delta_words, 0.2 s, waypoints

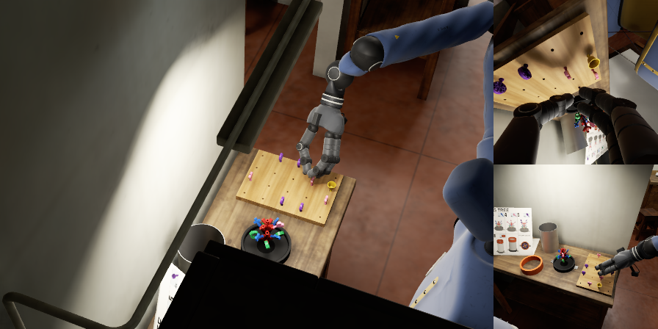R 201 1576 1270, -25 74 -62, 66 -34 -67, 7, tips 0 -15 177, 15 14 178, -15 14 178. Camera 1655, 1 78 63, 100 -2 0

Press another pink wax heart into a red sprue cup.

R right 3 down 13 away 8 cw 1 tipright 1 open 1t500501500i500499500m500499500
